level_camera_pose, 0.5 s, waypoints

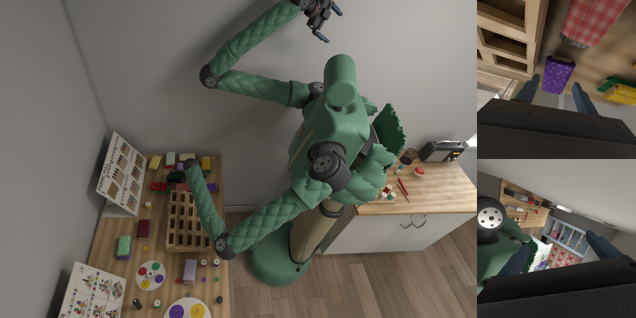R 461 497 1209, 84 52 16, 34 -74 58, 110. L -59 1394 971, 37 93 7, -20 0 98, 64. Base. Camera 1462, 8 76 65, 99 -10 0
R615624552584552516534426558110 L485848493537593507480500598064 B500500500

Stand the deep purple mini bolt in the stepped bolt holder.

L485856493537593508480500598024
